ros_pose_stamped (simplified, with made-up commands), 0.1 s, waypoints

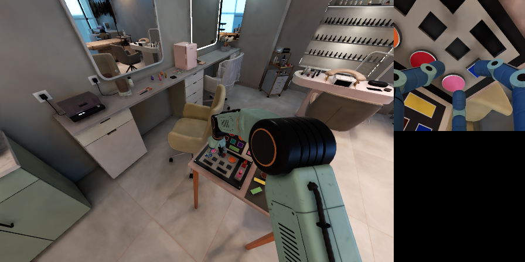R 534 284 69, 9 4 -99, 4 100 5, 41, tips 0 -28 146, 25 14 146, -25 14 146. Base. Camera 51 236 689, 69 22 -69, 31 -95 0
pose: {position: {x: 0.5337, y: 0.2838, z: 0.0691}, orientation: {x: 0.021, y: 0.998, z: 0.022, w: 0.046}}
gripper: {position: 0.0408}
thumb: {thumb_x: 0.0000, thumb_y: -0.0282, thumb_z: 0.1463}
index: {index_x: 0.0249, index_y: 0.0143, index_z: 0.1463}
middle: {middle_x: -0.0246, middle_y: 0.0140, middle_z: 0.1461}
base: {forward: 0.0000, left: 0.0000, turn_left: 0.000}

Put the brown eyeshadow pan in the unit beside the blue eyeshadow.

pose: {position: {x: 0.5270, y: 0.2396, z: 0.0891}, orientation: {x: 0.025, y: 0.993, z: 0.044, w: 0.106}}
gripper: {position: 0.0414}
thumb: {thumb_x: 0.0000, thumb_y: -0.0287, thumb_z: 0.1464}
index: {index_x: 0.0245, index_y: 0.0140, index_z: 0.1459}
middle: {middle_x: -0.0252, middle_y: 0.0142, middle_z: 0.1460}
base: {forward: -0.0001, left: -0.0001, turn_left: 0.000}
